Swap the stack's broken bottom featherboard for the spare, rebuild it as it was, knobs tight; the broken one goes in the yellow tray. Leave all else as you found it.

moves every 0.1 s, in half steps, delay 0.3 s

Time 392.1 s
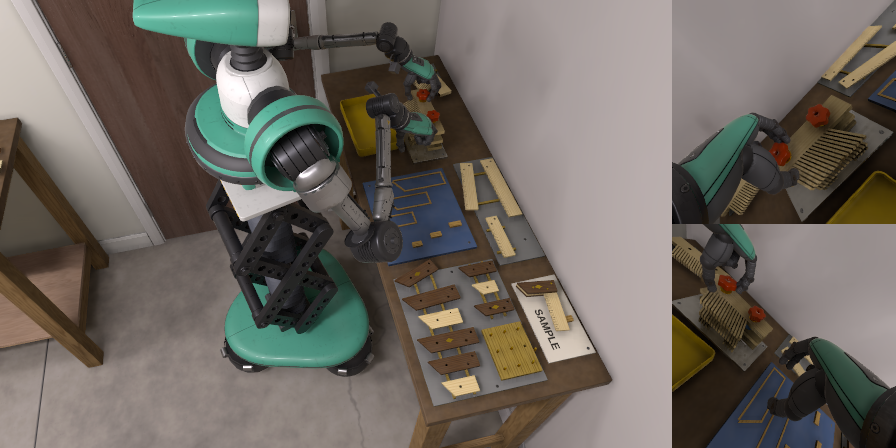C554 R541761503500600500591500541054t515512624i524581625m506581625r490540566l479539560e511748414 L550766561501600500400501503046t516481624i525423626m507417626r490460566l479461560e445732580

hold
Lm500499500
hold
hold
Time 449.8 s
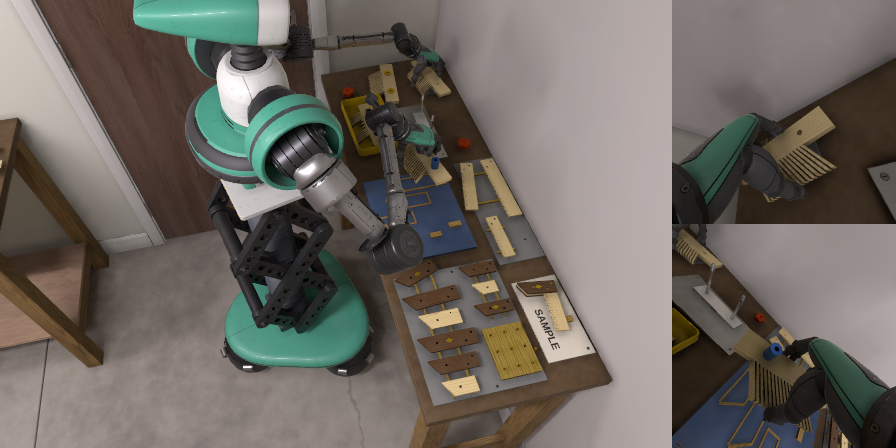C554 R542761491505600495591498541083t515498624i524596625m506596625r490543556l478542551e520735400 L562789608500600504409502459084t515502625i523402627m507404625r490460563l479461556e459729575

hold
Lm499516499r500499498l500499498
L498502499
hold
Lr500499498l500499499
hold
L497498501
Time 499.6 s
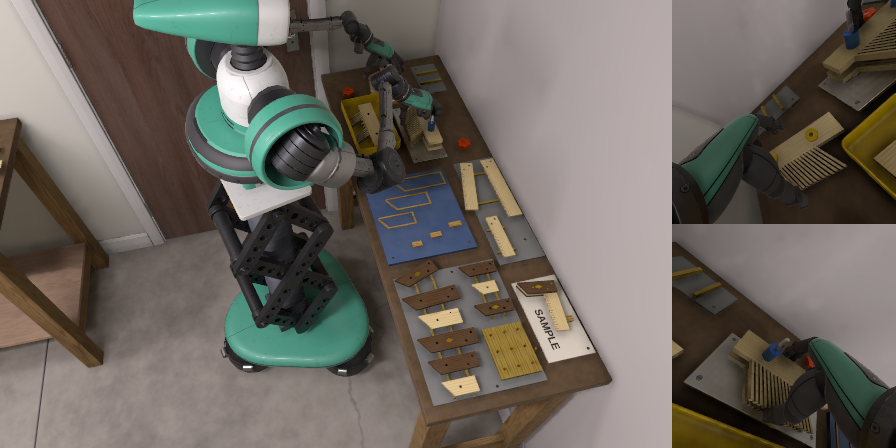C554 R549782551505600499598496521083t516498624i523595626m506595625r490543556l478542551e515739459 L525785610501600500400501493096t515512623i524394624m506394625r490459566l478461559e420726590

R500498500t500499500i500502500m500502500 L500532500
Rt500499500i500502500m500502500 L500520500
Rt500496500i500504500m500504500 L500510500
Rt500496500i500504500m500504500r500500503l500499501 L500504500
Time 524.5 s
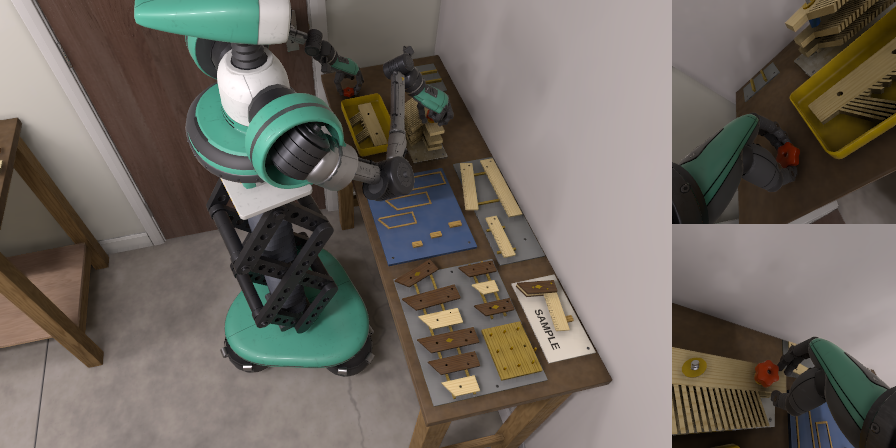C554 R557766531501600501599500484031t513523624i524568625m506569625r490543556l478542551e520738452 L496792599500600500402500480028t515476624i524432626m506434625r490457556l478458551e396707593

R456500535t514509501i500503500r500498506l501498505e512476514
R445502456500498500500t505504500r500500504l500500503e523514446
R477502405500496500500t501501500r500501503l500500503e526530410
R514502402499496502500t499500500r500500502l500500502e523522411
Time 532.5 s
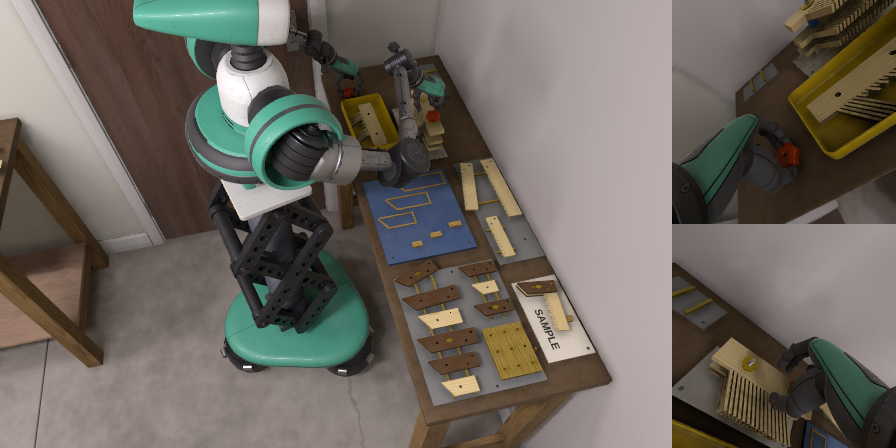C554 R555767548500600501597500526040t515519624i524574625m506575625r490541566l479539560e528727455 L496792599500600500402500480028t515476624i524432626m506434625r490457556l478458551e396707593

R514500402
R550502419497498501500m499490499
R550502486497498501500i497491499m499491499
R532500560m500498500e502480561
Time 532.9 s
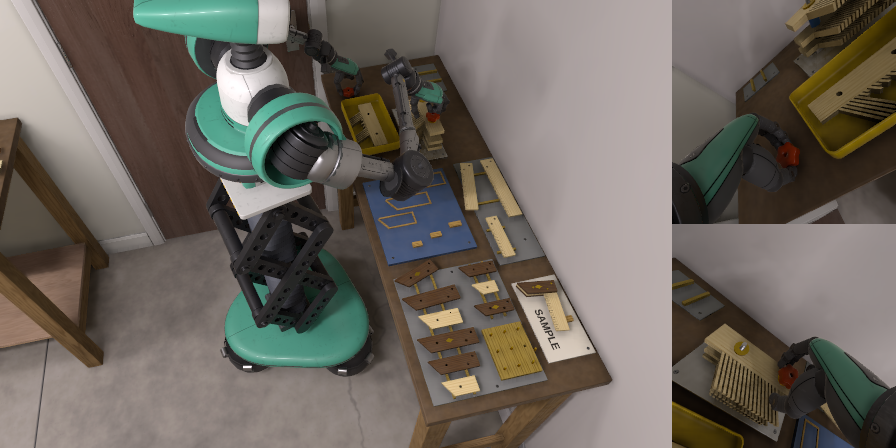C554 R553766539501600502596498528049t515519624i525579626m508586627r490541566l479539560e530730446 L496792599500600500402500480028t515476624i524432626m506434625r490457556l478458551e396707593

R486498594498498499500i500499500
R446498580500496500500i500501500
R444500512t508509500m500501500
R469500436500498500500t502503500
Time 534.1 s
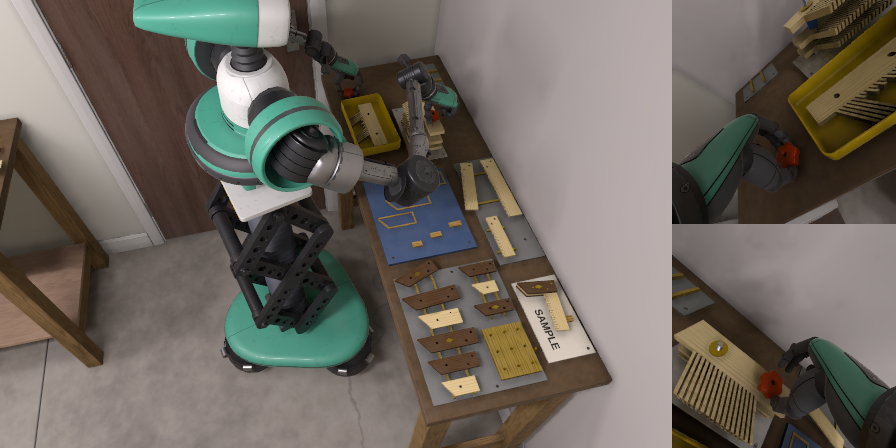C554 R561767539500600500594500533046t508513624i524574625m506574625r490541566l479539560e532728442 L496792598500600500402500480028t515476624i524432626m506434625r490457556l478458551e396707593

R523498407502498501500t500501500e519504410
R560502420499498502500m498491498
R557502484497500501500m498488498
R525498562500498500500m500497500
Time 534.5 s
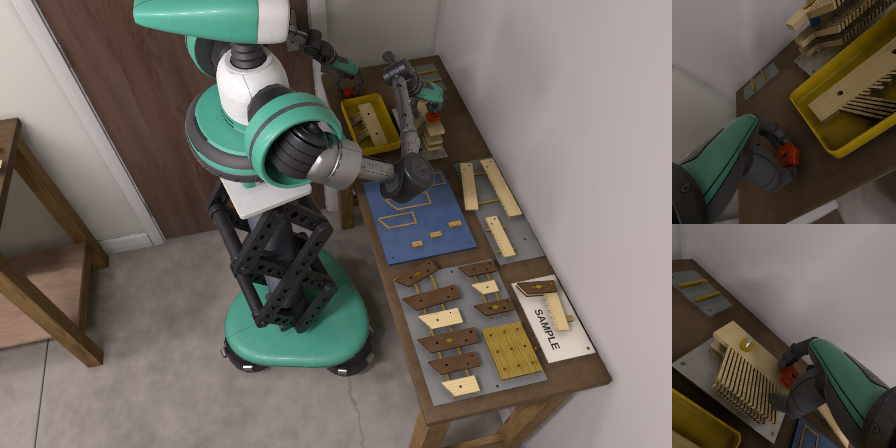C554 R553767539501600501593499537048t515519624i525577625m509587627r490541566l479539560e530730444 L496792600500600500402500480028t515476624i524432626m506434625r490457556l478458551e396707593

R476498593
R440500573500498500500m500501500
R443496508501496498500t510509500m500501500e496506499
R474500434t503503500e512508433
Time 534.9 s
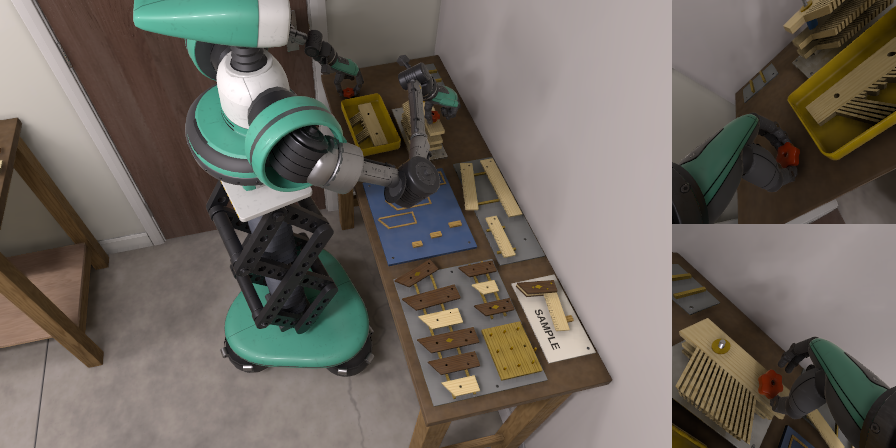C554 R561768539500600500593500538046t508513624i524575625m506574625r490541566l479539560e532728442 L496792598500600500402500480028t515476624i524432626m506434625r490457556l478458551e396707593

R526500408500498500500t501500500
R560504422499498502500
R539504474m497486498
R492498539i499496500m499496499
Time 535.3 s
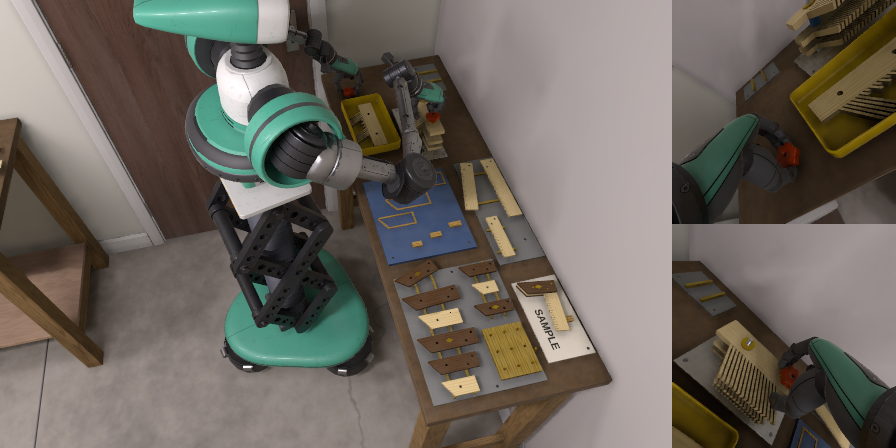C554 R553767539501600501591498541047t516520624i524576625m510587627r490541566l479539560e531729443 L496792600500600500402500480028t515476624i524432626m506434625r490457556l478458551e396707593

R480498550m500499500
Rm500501500
hold
Rm500501500
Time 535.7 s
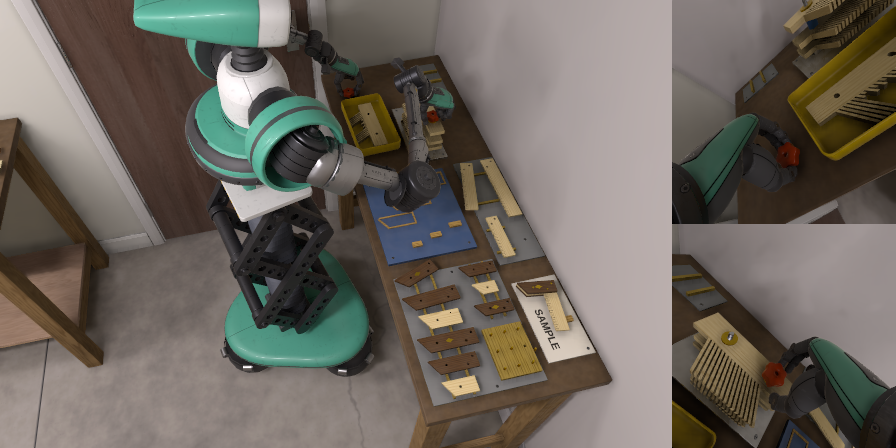C554 R558767537500600501591500541040t515519624i524575625m506573625r490541566l479539560e532729439 L496792598500600500402500480028t515476624i524432626m506434625r490457556l478458551e396707593

hold
hold
R497500501498474499500t500498500i500503500m500502500
R497500501498448499500
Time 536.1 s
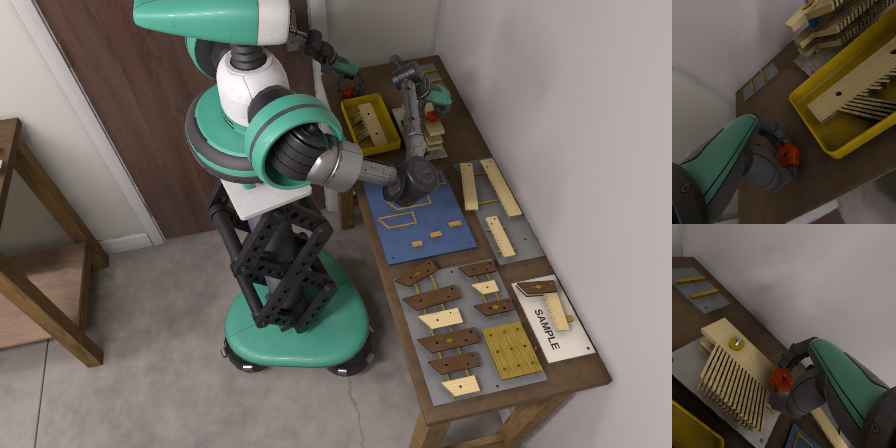C554 R557767539500600501591499541041t515519624i524574625m506574625r490541566l479539560e532729441 L496792599500600500402500480028t515476624i524432626m506434625r490457556l478458551e396707593

R499498497500436500500i500502500
R501498496500438500500
R501498498500460500500
Re507490492
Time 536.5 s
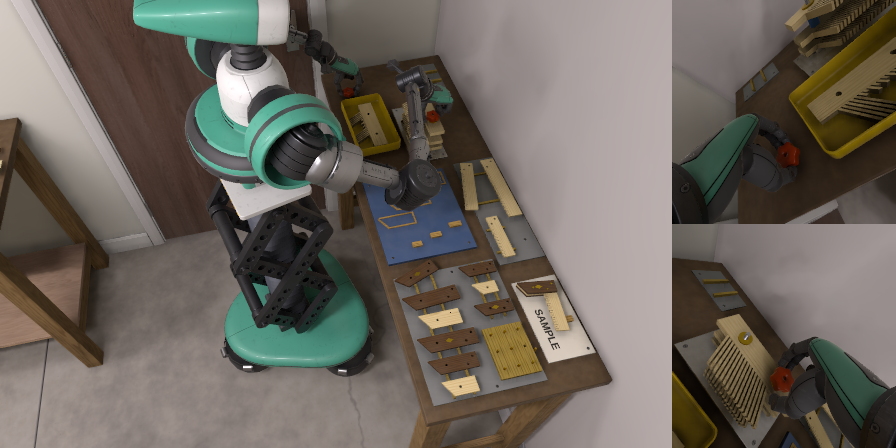C554 R557767539500600500579500561044t515517624i524577625m506576625r490541566l479539560e533728438 L496792599500600500402500480028t515476624i524432626m506434625r490457556l478458551e396707593

hold
hold
R504500501500496500500t500503500i500497500m500497500
R508500502500494500500t500505500i500495500m500495500
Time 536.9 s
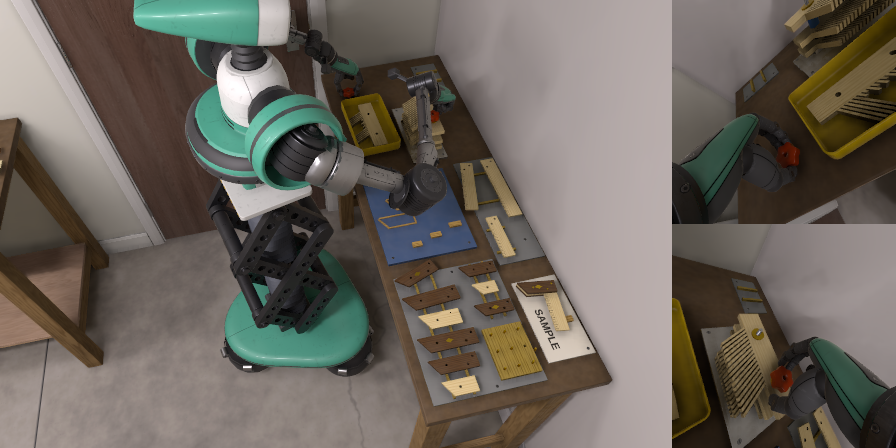C554 R557767539500600500562500578045t515517624i524577625m506577625r490541566l479539560e535726433 L496792599500600500402500480028t515476624i524432626m506434625r490457556l478458551e396707593

Ri500495500
Rt500504500i500495500m500495500
Rt500499500i500495500m500495500
Ri500495500m500495500
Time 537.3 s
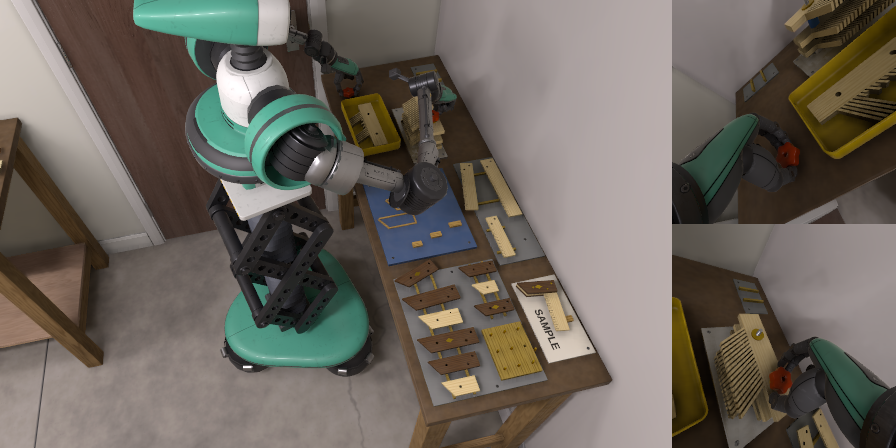C554 R558767539500600500560500580038t515520624i524573625m506573625r490541566l479539560e535725433 L496792599500600500402500480028t515476624i524432626m506434625r490457556l478458551e396707593

Ri500495500m500495500
Rt500508499i499497499m500497499
R501500498499498502500t501523495i498490497m500491496r500500498l500501498
R499500497t503536488i498484494m499485493r500500497l501500497
R500498500500500500500t504538485i498481493m499482492l501501497
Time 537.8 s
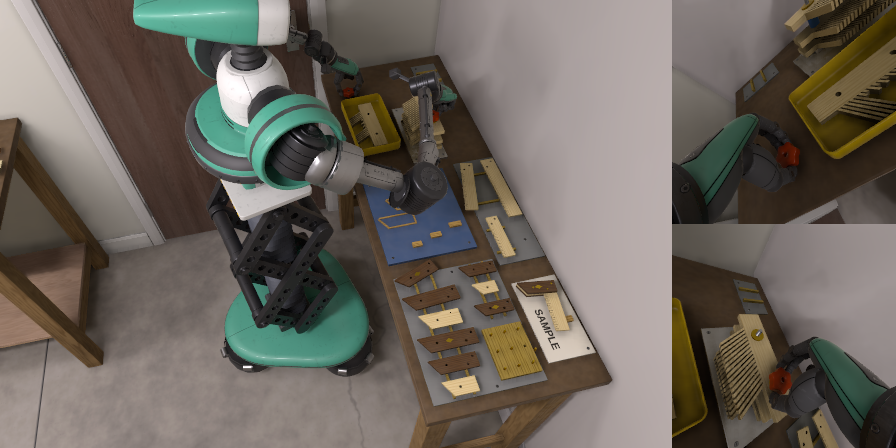C554 R558767539500600500560500580034t515519624i524568626m506568626r490541566l479539560e535725433 L496792599500600500402500480028t515476624i524432626m506434625r490457556l478458551e396707593

R500498500t504538485i498479493m499481492r500500497l501501497
Rm500481492r500500497
Rl500500498
R500498500500504500500r500500497l500500498
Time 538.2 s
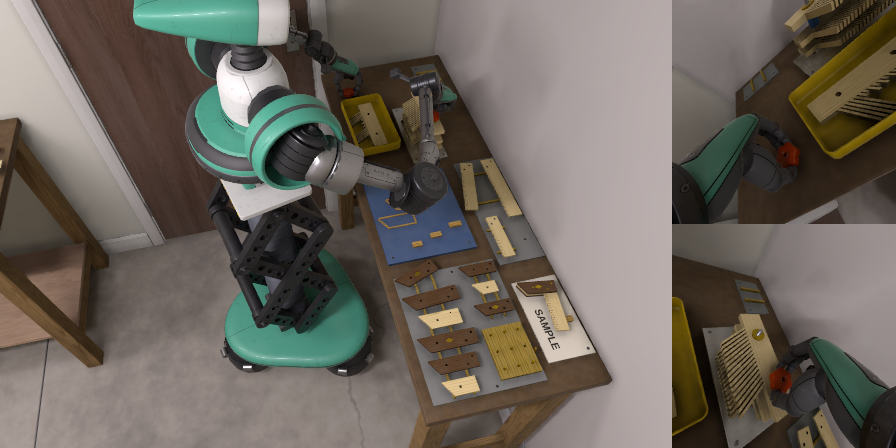C554 R558767539499600500560500580029t515523624i524567625m505567625r490540563l479539557e536725433 L496792599500600500402500480028t515476624i524432626m506434625r490457556l478458551e396707593

R500498500500518500500
R500498500502536501500i496480493r500501497l500501498
R500498500503546499500
R502498501501546498500
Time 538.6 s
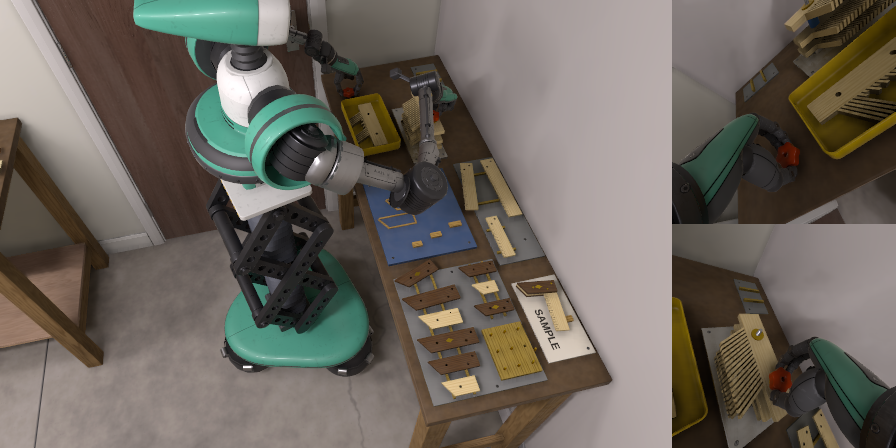C554 R558767539499600500561500580028t515523624i525567625m506567625r490540560l479540554e535725433 L496792599500600500402500480028t515476624i524432626m506434625r490457556l478458551e396707593

R503498499500530500500t508538485r500501498l500501498
hold
Rt512538485i497484494m499479491
Rr499501499
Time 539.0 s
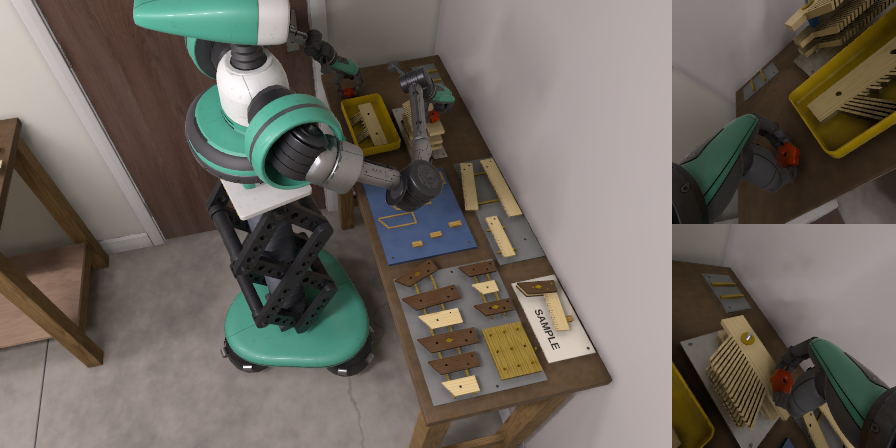C554 R558767540500600501581500559027t510524624i525564625m506568625r490541558l479541552e533727438 L496792599500600500402500480028t515476624i524432626m506434625r490457556l478458551e396707593

Rt510529491i497488496m499484494
Rt503510498i499496499m499494498r500501500
R504496495t499500500i500501500m499500500r501499500 L501496498
Rt499499500i500501500m500501500 L501480498
Rt499499500i499502500m500502500 L503462497
Rt499499500i499502500m500502500 L521446486
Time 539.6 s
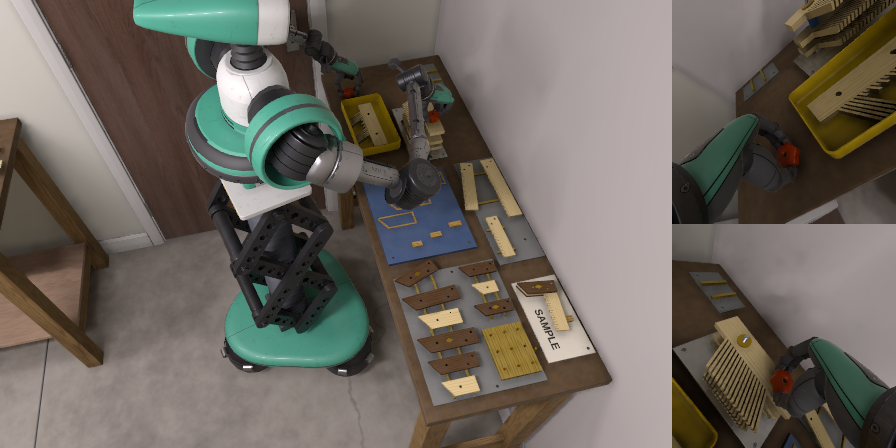C554 R558767540500600501583500555028t510523624i525564625m507568625r490543556l478542551e533728439 L496792599500600500402500480028t515476624i524432626m506434625r490457556l478458551e396707593

Rt500495499i499505499m500505499r500500502l500499501 L542440473
Rt503491500i499511500m500510500r499499505l500499503 L560442462
R500496500t504488500i499519499m500514500l500498506 L571450453
R500478500t504486500i499519500m500517500 L578454451
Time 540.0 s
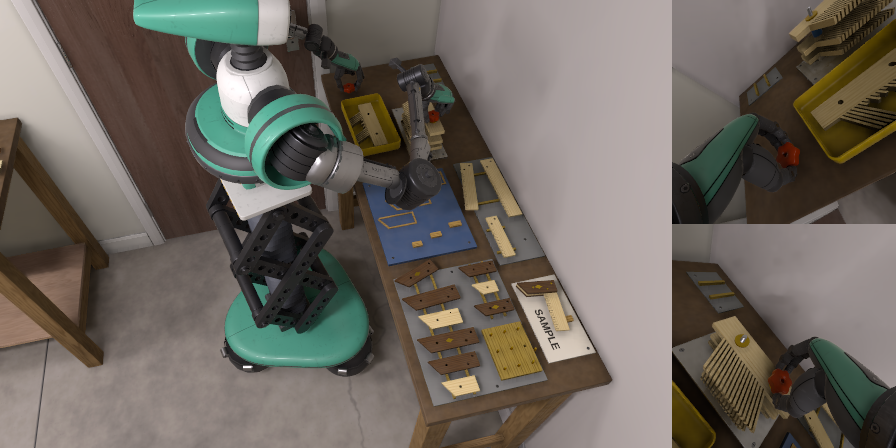C554 R558767539500600501584500555034t510521624i525568625m507571626r491542556l478542551e533728439 L498786598500600500402500480028t515476624i524432626m506434625r490457556l478458551e396704594

R500458500t502486500i500516500m500516500r500500502l500499502e511480504 L580454449
R497440495t501490500m500510500r500500502l501500502 L579456449
R491436482500502500500t501495500r500500502 L579456449501498498500
R474458450500506500500i500501500r500500502 L579458449
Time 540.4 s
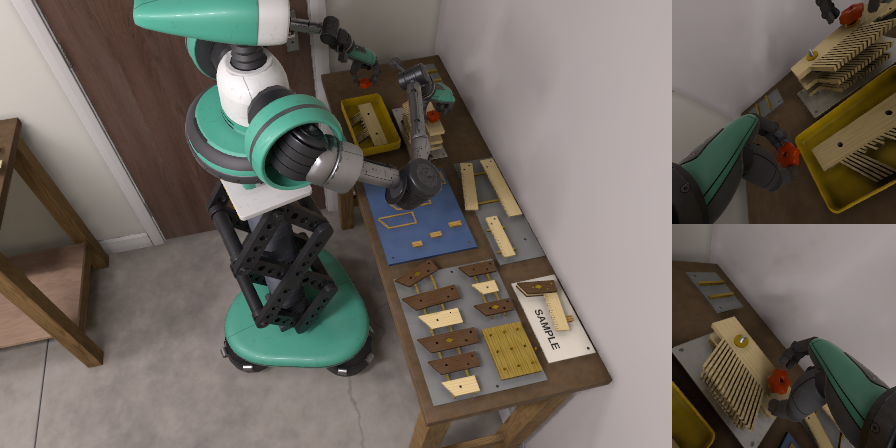C554 R558765539500600501584500555061t513509624i524586625m507585626r490541561l478540556e533727439 L512775589500600500402500480028t515476624i524432626m506434625r490457556l478458551e404715593

R456492419500510500500r500500502l500500502 L579460447
R450514405499512502500r500500502 L579464447
R450520405499512502500r500500502e489514421 L581466448e596510475
R452522412499512502500r500500502e488508423 L578474451
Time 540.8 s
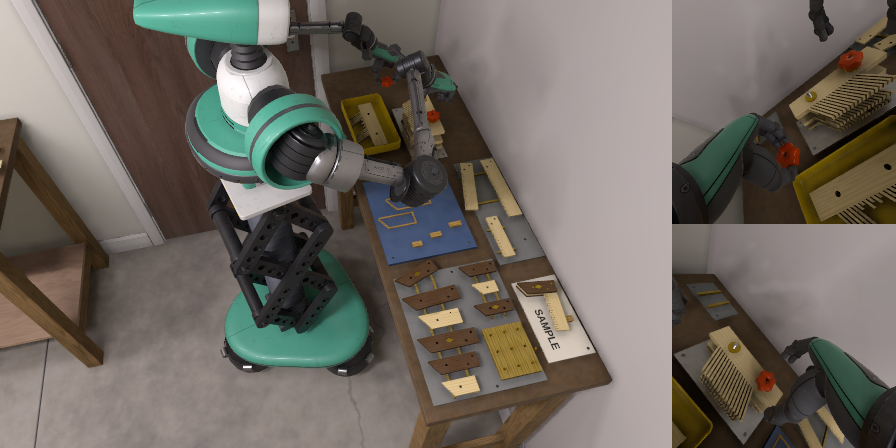C554 R556754535500600501585499553080t515499624i524594625m507595626r490541563l479540557e536724435 L529766578500600500402500479028t515476624i524432626m506434625r490457556l478458551e422726589

R454524419497510501500 L570484455
R459520429497508501500 L550502467500498500500
R467516444499508502500 L529514482
R481510467 L511518491
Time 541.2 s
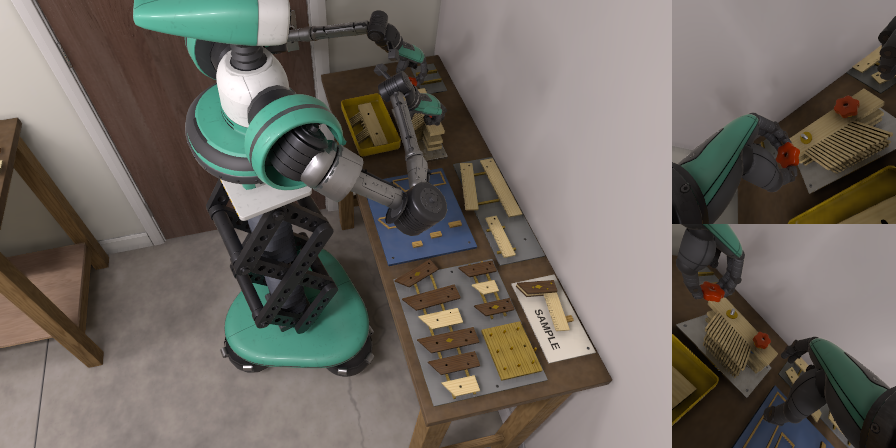C554 R546757515500600501589499546080t515499624i524594625m507595626r490540565l478539559e534727418 L546759568500600500402500479028t515476624i524432626m506434625r490457556l478458551e441730584

L503512497
L499506502501500498500
hold
hold
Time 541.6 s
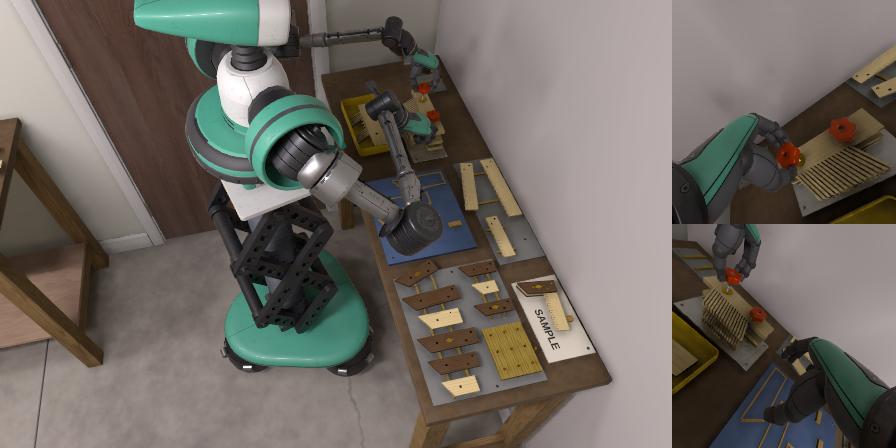C554 R540761503500600501591499541080t515499624i524594625m507595626r490540566l478539559e530728408 L553761562500600500402499478028t515476624i524432626m506434625r490457556l478458551e449731580

hold
L498502499
L497506501
L499506502
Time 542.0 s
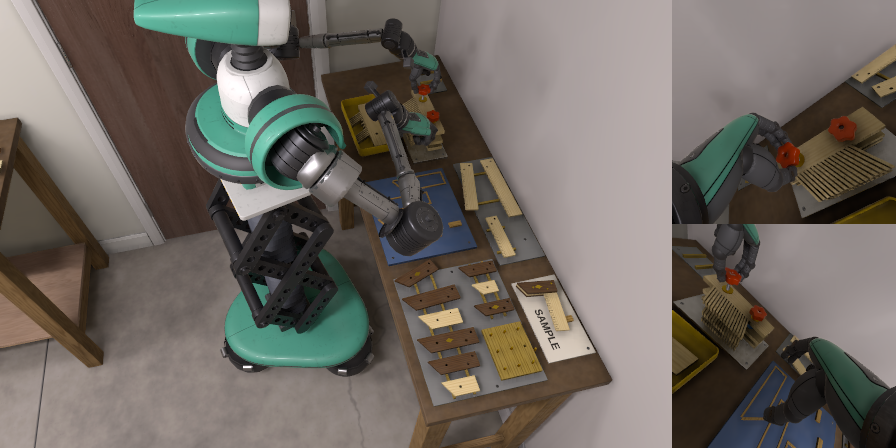C554 R540761503500600501591500541080t515499624i524594625m507595626r490540566l478539559e530728408 L553762563500600500402500478028t515476624i524432626m506434625r490457556l478458551e449731579

L500506500
L500506500
L500506500
L500504500
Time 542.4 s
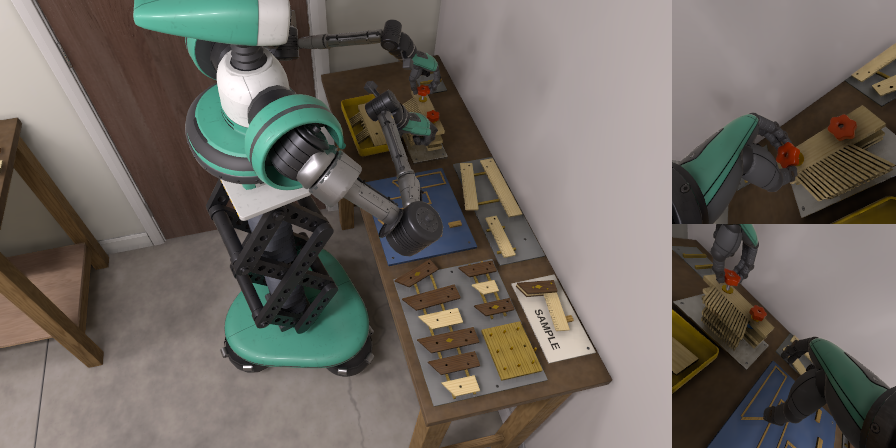C554 R540761503500600501591500541080t515499624i524594625m507595626r490540566l478539559e530728408 L553763563500600500402500478028t515476624i524432626m506434625r490457556l478458551e448732579

hold
hold
L498506499
L498510499
L498514499499500502500
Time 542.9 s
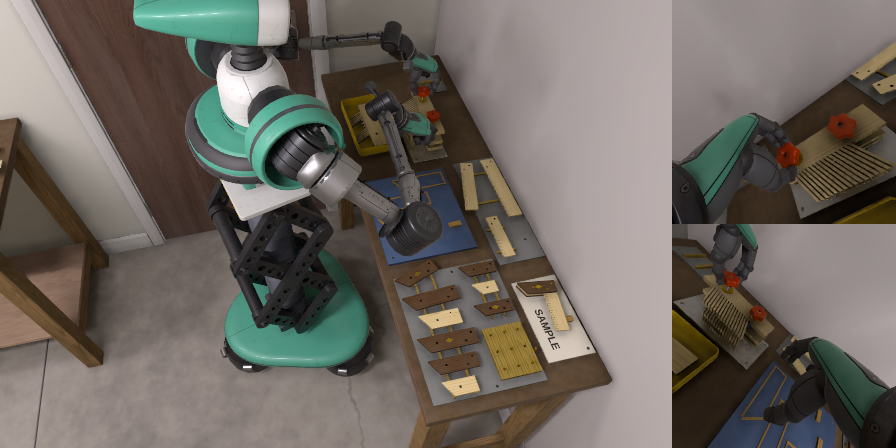C554 R540761503500600501591500541080t515499624i524594625m507595626r490540566l478539559e530728408 L553764563500600500402500478028t515476624i524432626m506434625r490457556l478458551e448732579

L500516500499508502500
L500514500499546502500
L500502500500578500500t502484495i499511497m500505498
L499496502501560498500t500494499m500504499
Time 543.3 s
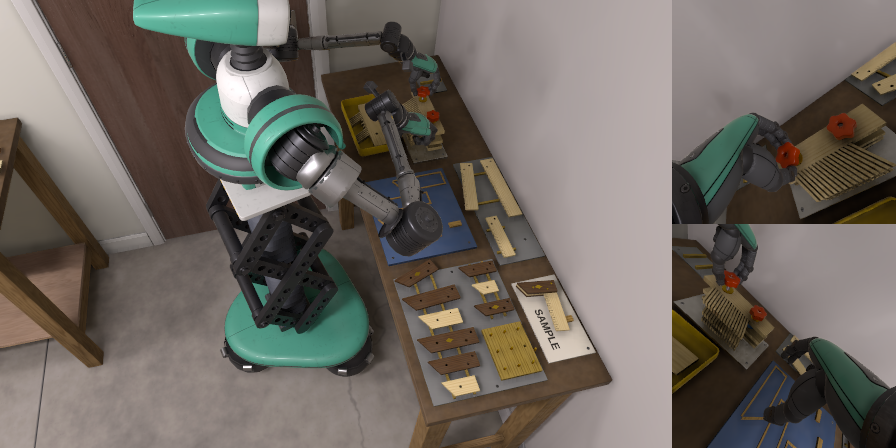C554 R539761503500600501591500541080t515499624i524594625m507595626r490540566l478539559e530728408 L553764563501600500402501478028t515476624i524432626m506434625r490457556l478458551e448732579

L501496503499524497500
Lt499498501i500504500m500501501
Lt499503502i500502501m500498502
Lt499504502
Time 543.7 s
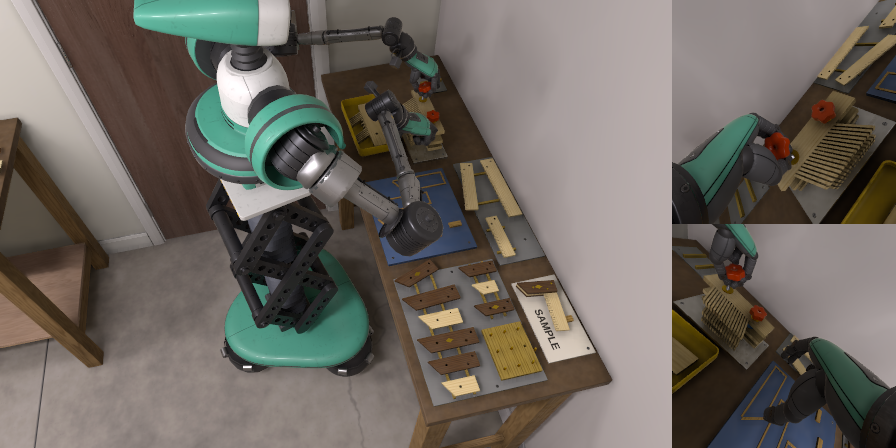C554 R540761503500600501591500541080t515499624i524594625m507595626r490540566l478539559e530728408 L553766563500600500401500516000t516456619i522444622m506445621r490457556l478458551e447729582

Lt500500501i500503500m500499501
L497502501t501497500m500501501
Lt501495499
Lm500502500
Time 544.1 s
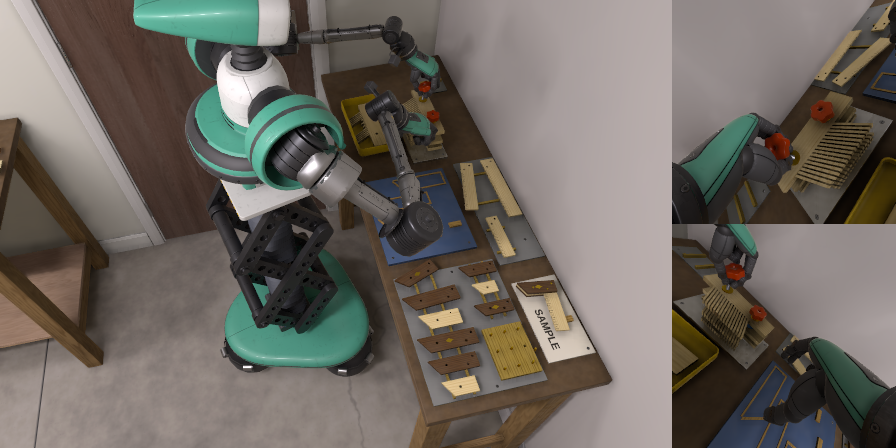C554 R540761503500600501591500541080t515499624i524594625m507595626r490540566l478539559e530728408 L553766563500600500402500518002t515460622i523443624m506444623r490457556l478458551e447729582

L500500500t501495498i499504499
hold
Li499505499
L499498496t501498500i500502500
